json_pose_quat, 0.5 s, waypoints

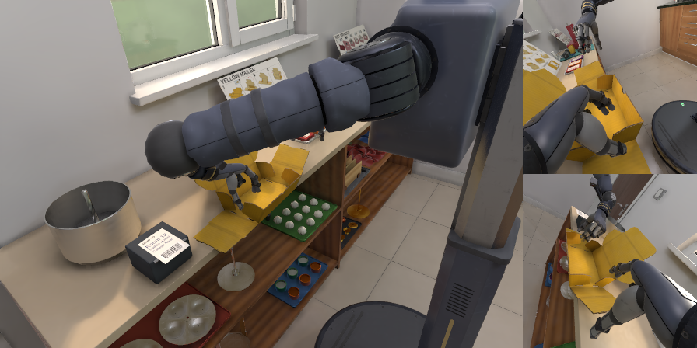R 441 -173 929, 13 26 -96, 47 83 29, 96, tips 15 -12 123, 24 106 124, 6 106 125, -10 40 66, -21 39 60. L 448 130 869, -35 -18 -92, -6 98 -17, 60, tips 15 -1 125, 23 -76 126, 6 -76 125, -10 -40 66, -21 -39 59. Base. Camera -120 715 1433, 56 -64 -52, -78 -62 -8
{"right": {"position": [0.441, -0.173, 0.929], "rotation": [0.029, 0.251, 0.957, 0.143], "gripper": 0.096, "thumb": [0.015, -0.012, 0.123], "index": [0.024, 0.106, 0.124], "middle": [0.006, 0.106, 0.125], "ring": [-0.010, 0.040, 0.066], "little": [-0.021, 0.039, 0.060]}, "left": {"position": [0.448, 0.130, 0.869], "rotation": [0.181, 0.015, -0.979, 0.092], "gripper": 0.060, "thumb": [0.015, -0.001, 0.125], "index": [0.023, -0.076, 0.126], "middle": [0.006, -0.076, 0.125], "ring": [-0.010, -0.040, 0.066], "little": [-0.021, -0.039, 0.059]}, "base": [0.000, 0.000, 0.000]}

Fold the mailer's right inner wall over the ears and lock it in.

{"right": {"position": [0.432, -0.117, 0.919], "rotation": [0.028, 0.415, 0.907, 0.071], "thumb": [0.015, -0.012, 0.124], "middle": [0.006, 0.107, 0.125]}, "left": {"position": [0.463, 0.115, 0.890], "rotation": [0.053, 0.095, -0.994, 0.019], "gripper": 0.037, "thumb": [0.016, -0.018, 0.124], "index": [0.023, -0.069, 0.125], "middle": [0.006, -0.069, 0.124], "ring": [-0.010, -0.041, 0.066]}}
